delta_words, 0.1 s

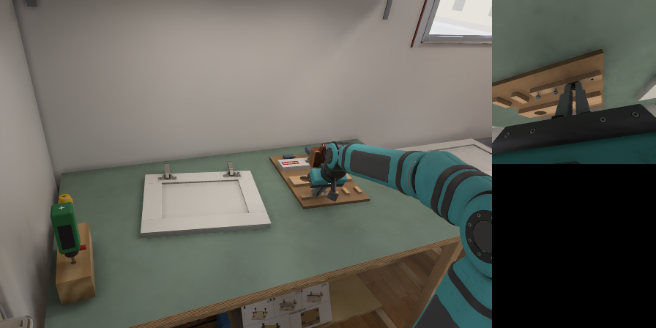R 296 652 963, -10 88 46, -98 0 -20, 8. Base. Camera 1512, 4 50 86, 100 -8 0

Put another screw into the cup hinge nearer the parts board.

R left 3 up 16 tipaway 0 close 8 B500500500
